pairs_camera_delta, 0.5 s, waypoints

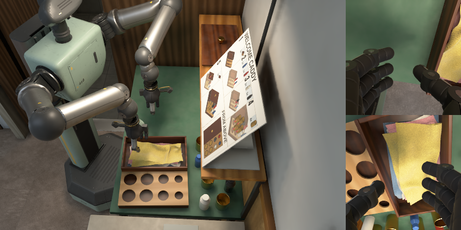R -146 121 1298, 10 62 78, 15 -78 61, 50, tips 0 -35 145, 23 33 146, 0 33 147, -23 33 146. L -95 -32 1419, 0 62 78, 6 78 -62, 26, tips 0 22 145, 23 -21 147, 0 -21 147, -23 -21 146. Base. Camera 2065, 0 -62 -78

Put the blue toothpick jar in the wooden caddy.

R: position x=+4 y=+1 z=+2 rotation rx=+0.0 ry=-0.1 rz=+0.1 grip=+1 thumb thumb_x=+0 thumb_y=+0 thumb_z=+0 index index_x=+0 index_y=+1 index_z=+0 middle middle_x=+0 middle_y=+1 middle_z=+0 ring ring_x=+0 ring_y=+0 ring_z=+0 | L: position x=+4 y=+1 z=+2 rotation rx=+0.0 ry=-0.1 rz=+0.1 grip=+1 thumb thumb_x=+0 thumb_y=+0 thumb_z=+0 index index_x=+0 index_y=+0 index_z=+0 middle middle_x=+0 middle_y=+0 middle_z=+0 ring ring_x=+0 ring_y=+0 ring_z=+0 | base forward=+48 left=+4 turn_left=+11.3
